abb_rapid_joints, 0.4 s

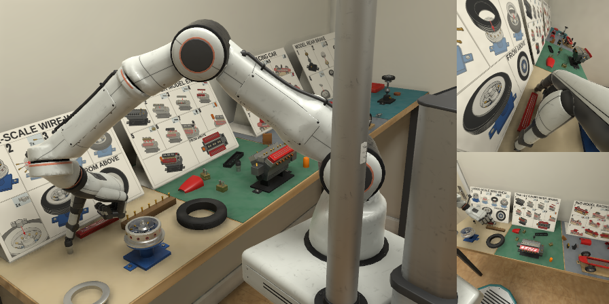R joints -45 44 85 -64 82 127, 609 327 20, 26 5 -97, 19 -98 -1, 96, tips 22 -14 176, 22 145 177, 9 62 105, -14 57 94, -30 55 84. Torso joints 527. Base. Camera -469 675 641, 75 -54 -38, -60 -80 -5
MoveAbsJ [-45.1,44.1,84.6,-64.3,81.8,127.2], vmax, fine, tool0;
g_MoveTo 96.2;
Set_thumb [21.5,-14.0,175.7];
Set_index [21.6,145.0,177.4];
Set_middle [9.0,62.0,105.2];
Set_ring [-14.3,57.0,93.6];
Set_little [-30.2,55.3,84.5];
Set_torso [526.9];
Set_base [0.0,0.0,0.0];

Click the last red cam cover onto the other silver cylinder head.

MoveAbsJ [-45.1,44.0,84.8,-64.2,81.4,127.4], vmax, fine, tool0;
g_MoveTo 88.7;
Set_thumb [21.6,-6.1,176.7];
Set_index [21.8,139.7,178.4];
Set_middle [9.0,62.0,105.3];
Set_ring [-14.4,56.9,93.5];
Set_little [-29.8,55.3,84.6];
Set_base [-0.1,0.1,0.0];
